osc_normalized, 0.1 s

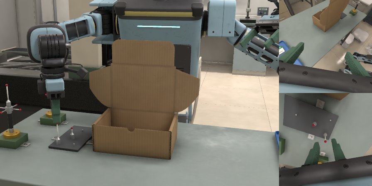R 650 -249 96, 0 0 -100, 89 45 0, 32. L 356 346 288, 45 -64 -63, -86 -50 -10, 110. Base. Camera 1568 142 452, -95 -15 -28, -16 99 1

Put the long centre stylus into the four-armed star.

[0.000, 0.000, -0.037, 0.000, 0.000, 0.000, 0.41, 0.000, 0.000, 0.000, 0.000, 0.000, 0.000, -1.00, 0.000, 0.000, 0.000]
